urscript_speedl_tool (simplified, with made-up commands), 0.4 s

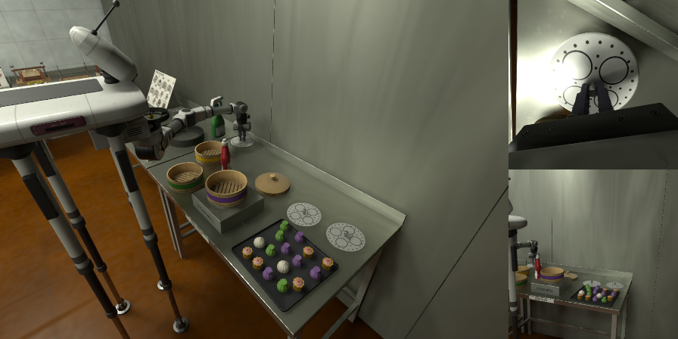R -85 806 1577, 0 100 0, 97 0 -24, 15. Base. Camera 872, 0 56 83, 100 1 0

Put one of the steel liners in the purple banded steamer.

speedl(in_tool([-0.099, 0.018, -0.214, 0.01, 0.00, 0.07]), a=5)
rq_move(255)
set_base([0.000, 0.000, 0.000])
